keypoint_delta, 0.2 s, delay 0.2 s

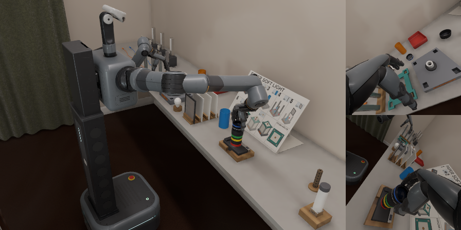R 310 738 1165, 2 100 2, -22 -1 98, 60, tips 16 9 124, 27 85 125, 6 85 125, -13 41 66. L -85 732 1812, 0 100 0, -84 0 -54, 96, tips 17 13 122, 29 -106 123, 6 -107 125, -18 -107 121. Base. Camera 902, 0 51 86, 100 0 0

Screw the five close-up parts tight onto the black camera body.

R500501500552499542445501458t500500500i500500500m500500500r500500500 L500500501500500499500501499 B500500500
